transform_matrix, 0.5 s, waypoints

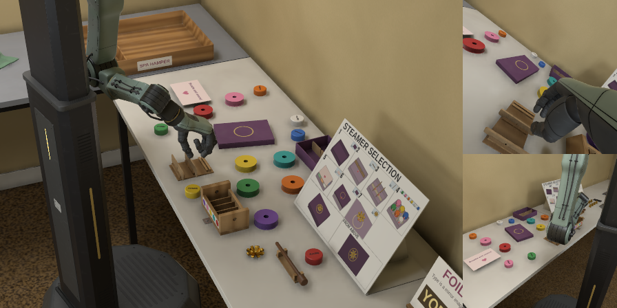R 207 -214 83, 2 2 -100, 97 -25 1, 20, tips 19 37 149, 30 76 150, 8 76 150, -13 48 80. Base. Camera -875 -1869 1390, 49 67 -55, 80 -59 0
matrix: 0.251 0.968 0.019 0.207 0.968 -0.252 0.016 -0.214 0.020 0.014 -1.000 0.083; gripper: 0.020; thumb: 0.019 0.037 0.149; index: 0.030 0.076 0.150; middle: 0.008 0.076 0.150; ring: -0.013 0.048 0.080
base: 0.000 0.000 0.000

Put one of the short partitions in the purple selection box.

matrix: 0.250 0.968 0.003 0.199 0.968 -0.250 0.005 -0.210 0.006 0.002 -1.000 0.081; gripper: 0.019; thumb: 0.020 0.037 0.149
